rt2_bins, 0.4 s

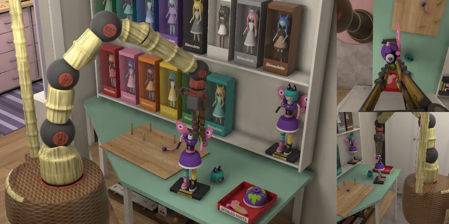R 597 -49 1075, 1 2 -100, 85 52 2, 20. Base. Camera -323 -1654 2064, 40 81 -44, 90 -44 -1

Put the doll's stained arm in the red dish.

0 131 121 135 127 127 129 235 128 128 128
